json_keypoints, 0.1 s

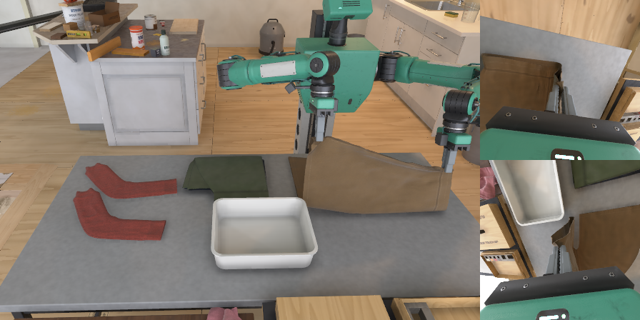R 702 -216 279, 25 0 -97, -97 3 -25, 2. L 710 208 162, 25 0 -97, 97 -3 25, 8. Base. Camera 1631 -498 815, -83 4 -55, 5 100 1
{"right": {"points": [672.2, -215.8, 395.2, 713.1, -215.9, 281.9, 691.4, -215.2, 276.3]}, "left": {"points": [680.9, 208.0, 278.2, 723.9, 207.5, 165.3, 697.0, 208.3, 158.5]}, "base": [0.0, 0.0, 0.000]}

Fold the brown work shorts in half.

{"right": {"points": [685.2, -216.6, 396.1, 727.2, -216.5, 283.1, 705.2, -215.9, 277.2]}, "left": {"points": [692.9, 206.1, 278.4, 734.7, 206.9, 165.2, 710.0, 207.5, 158.9]}, "base": [-12.2, 5.3, -0.006]}
